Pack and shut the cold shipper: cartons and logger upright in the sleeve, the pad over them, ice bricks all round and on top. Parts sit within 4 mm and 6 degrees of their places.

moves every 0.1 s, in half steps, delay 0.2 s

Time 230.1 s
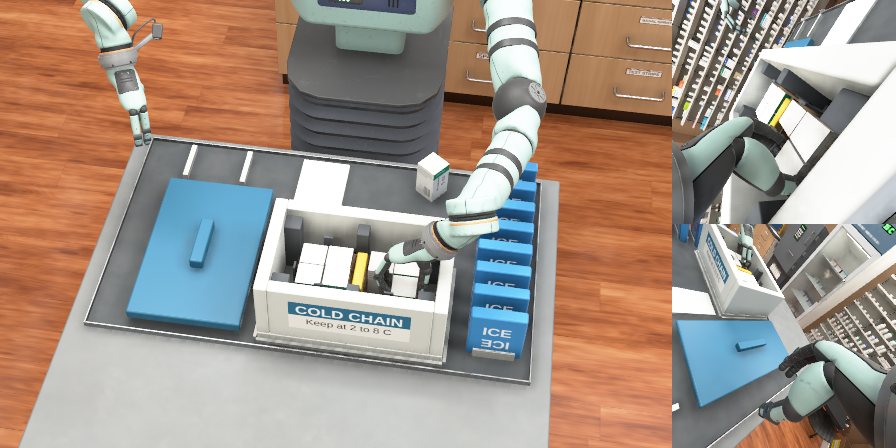C549 R410839594500600500529500404048t513509604i518569605m503569605e378794686 L523866528497598481599500483037t513487605i518438605m504438605e573827597

hold
hold
hold
hold
hold
L503498503
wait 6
Lt500493499i500504499m500503499
Lt500499500i500501500m500501500
Lt500501500i500499500m500499500
Lt500501500i500498500m500498500
Lt500502500i500498500m500498500
Lt500502500i500497500m500497500
Lt500504500i500495500m500495500
Lt500501500
Lm500497500
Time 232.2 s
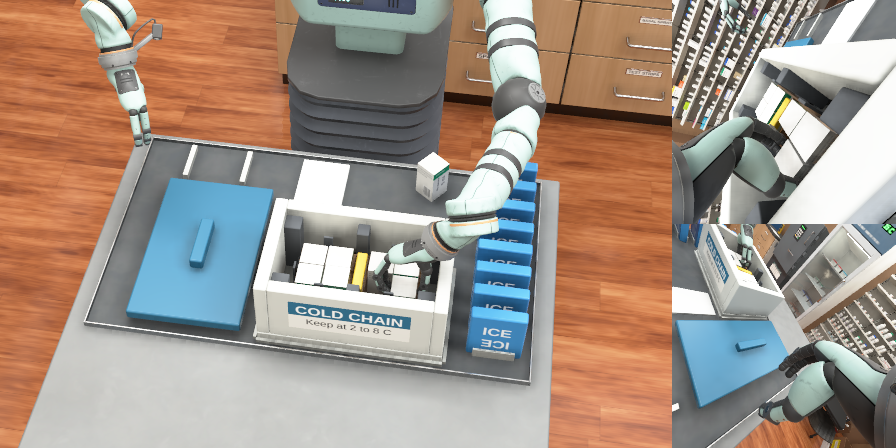C549 R410839594500600500529500404048t513509604i518569605m503569605e378794686 L523866528497598481599500483044t512491605i518435605m504435605e573827597

Lt500499500
hold
hold
L503476503t500502500i499497500m500497500
L503452503
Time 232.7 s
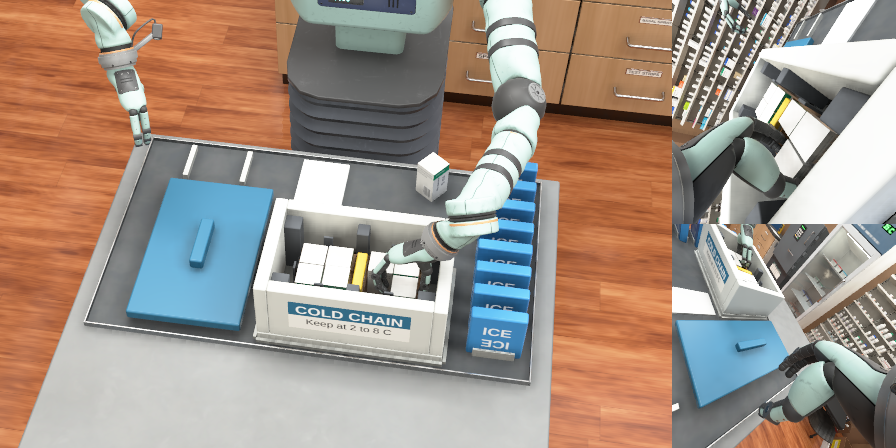C549 R410839594500600500529500404048t513509604i518569605m503569605e378794686 L523866528497598481599500483048t512491605i518431605m503431605e573827597

L504432507500502500500
L506422516i500499500
L509418537500508500500
L518426562501516501500
